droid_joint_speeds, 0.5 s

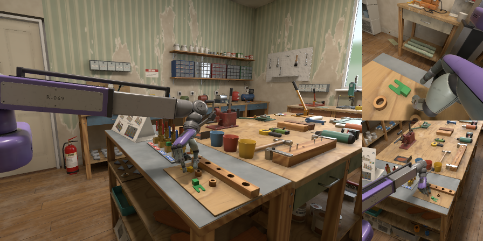R joints 21 83 195 -32 -113 167, 559 -329 56, -3 -42 -91, -100 7 0, 12, tips 15 26 122, 15 70 123, 6 36 87, -9 31 78, -18 32 70. Torso joints 677. Base. Camera 167 -767 323, 62 77 -18, 78 -63 0

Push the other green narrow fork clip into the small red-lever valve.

[0.05, -0.06, 0.013, -0.02, 0.08, -0.03, 0.87, 0.000, 0.000, 0.000, 0.000, 0.000, 0.000, 0.000, 0.000, 0.000, 0.000, 0.000, 0.000, 0.000, 0.000, 0.000, 0.000, 0.000, 0.000, 0.000]
